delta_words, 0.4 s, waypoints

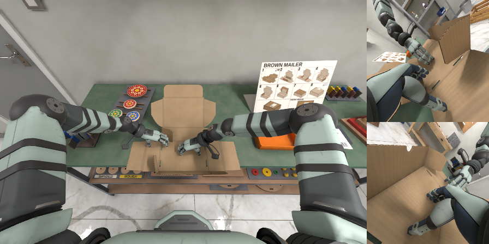R 32 656 311, -3 100 -1, -100 -3 1, 79, tips 14 -9 103, 17 83 106, 4 82 104, -10 84 102. L -128 639 349, 16 99 -1, -99 16 1, 77, tips 13 6 105, 18 -84 105, 4 -84 105, -11 -85 102. Base. Head 0 52. Camera 1469, 0 79 61, 100 0 0

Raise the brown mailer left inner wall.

R right 4 down 15 near 2 tipnear 1 close 15t499505502i500499500m500501501r500500500 L left 56 up 12 near 25 ccw 3 tipright 3 open 1t500500500i499500499m500500500r500500500 B500500500 E500499
